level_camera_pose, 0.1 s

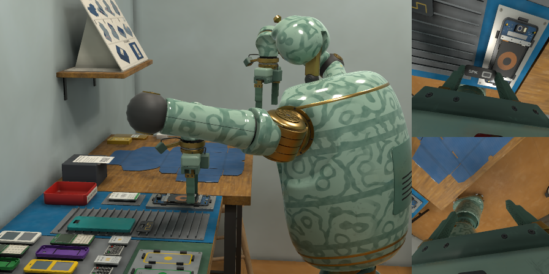R 204 315 1849, 0 100 0, 52 0 85, 110. L -34 499 1461, 0 100 1, 9 -1 100, 68. Base. Camera 548, 0 23 97, 100 -1 0
R551579712500600500552500585110 L492625615500600501509499600068 B500500500

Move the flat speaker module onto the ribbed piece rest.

L486626604500600501509499600059
